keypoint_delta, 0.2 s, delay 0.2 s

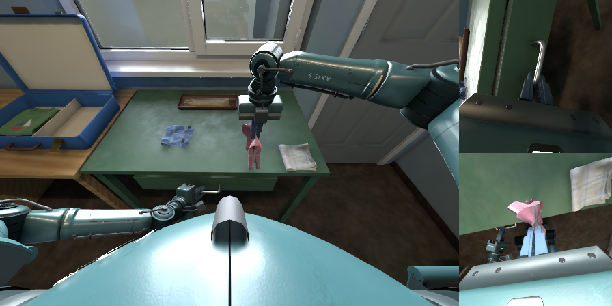R 80 352 374, 0 100 0, 100 0 0, 3. L -111 598 304, 39 58 71, -1 78 -63, 10. Base. Head 0 50. Camera 1268, 0 76 64, 100 0 0

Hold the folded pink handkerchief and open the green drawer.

R500500499495499500504499500 L499498480502498499502514488 B500500500
